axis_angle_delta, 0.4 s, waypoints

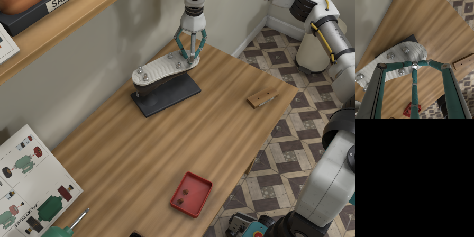R 630 -216 186, 0 0 -100, -98 -21 0, 20, tips 0 -17 200, 14 8 199, -15 8 200. Base. Camera 113 537 1071, 35 -47 -81, -78 -63 3

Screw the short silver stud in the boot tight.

position: 0.0 0.0 0.0; rotation: 0.00 0.00 1.00 57.3; gripper: 2.0; thumb: 0.0 0.0 0.0; index: 0.0 0.0 0.0; middle: 0.0 0.0 0.0
base: 0.0 0.0 0.0
